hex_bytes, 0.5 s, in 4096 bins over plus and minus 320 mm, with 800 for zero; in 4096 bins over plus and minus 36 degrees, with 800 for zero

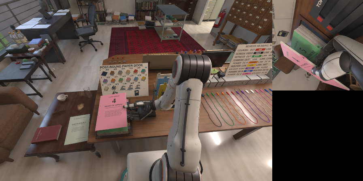R -79 697 470, -99 -16 -5, -17 98 7, 1, tips 21 54 177, 29 76 178, 5 75 177, -18 73 172, -39 75 155. Base. Camera 802, 0 73 68, 100 0 0

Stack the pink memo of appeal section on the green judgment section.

80D8127FA800800800FFF800800800800800800800800800800800800800800800800800800
